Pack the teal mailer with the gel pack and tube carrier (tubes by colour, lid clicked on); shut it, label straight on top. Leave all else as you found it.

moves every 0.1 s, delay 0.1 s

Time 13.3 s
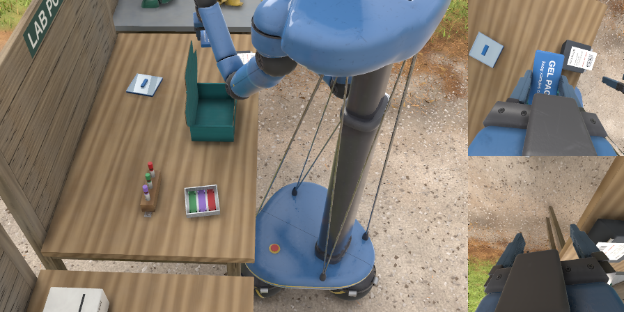C548 R549822661490598514406495465094e591785584 L472779644490592539597501524056e505772558

L512538466499459499500
L504537466500458499500
L499535466500458499500
L495533466499459499500
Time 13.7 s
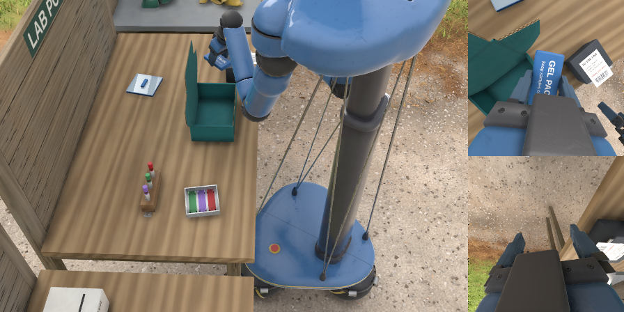C548 R549823661490598515406495465094e591785584 L477796629470592525564500577056e514780545

L493531467499460500500
L494526472500466501500
L495520479500474501500
L497510489500485501500
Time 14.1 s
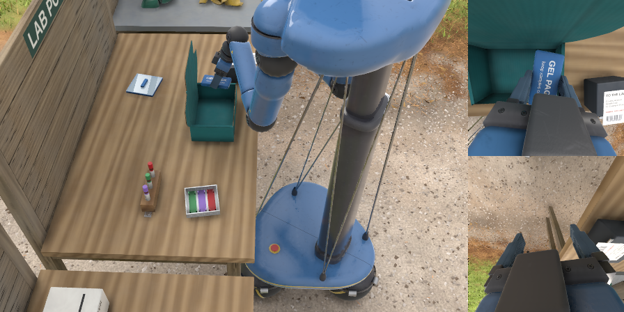C548 R549823661490598515406495465094e591785584 L475808617461592507518500598056e516782540

L499502497
hold
hold
hold
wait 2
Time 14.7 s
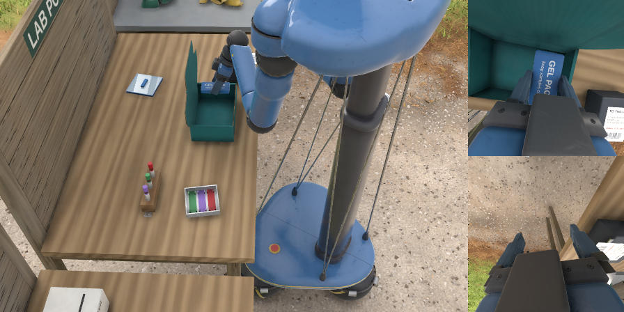C548 R549823661490598515406495465094e591785584 L474811614460592502505500600056e516782540

L501499500
hold
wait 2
L499512500500500499500
L499526500
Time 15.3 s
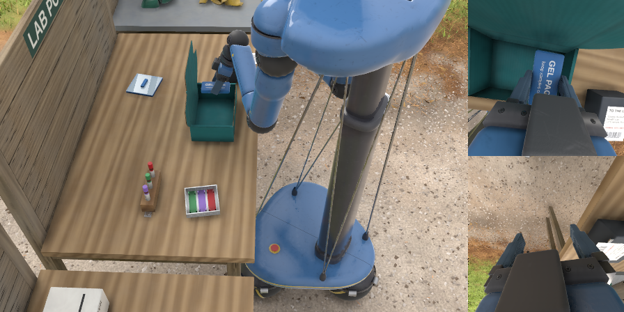C548 R549823661490598515406495465094e591785584 L474811614460592502505500600056e516782540

L500537500
L500541500
L500537499
L500529499
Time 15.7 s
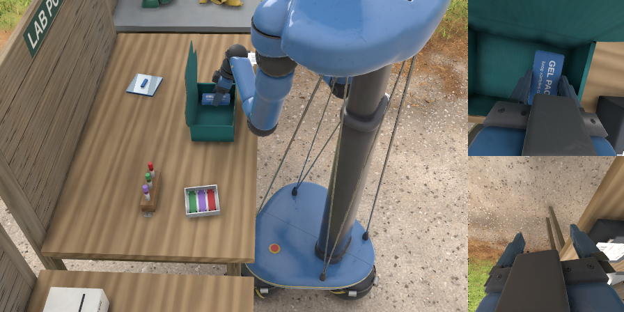C548 R549823661490598515406495465094e591785584 L474828614461592501505501600056e517783537

L501520500
L501513500501500500510
L500506500
hold
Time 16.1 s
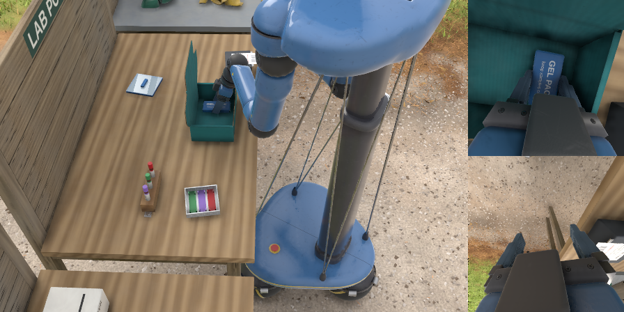C548 R549823661490598515406495465094e591785584 L474836614461592502505500600056e517783536

hold
hold
hold
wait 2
R502494508499505498500 L504490499
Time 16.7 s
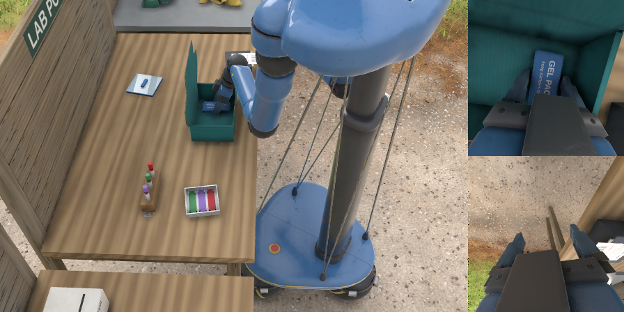C548 R549823661490598515406495465094e591785584 L474836614461592502505500600066e517783536

R505488518499510497500 L509479499
R508481530501517498500 L515466500
R511475539503522500500 L519455499501499500500
R514471544507524503500 L516451493507493502500
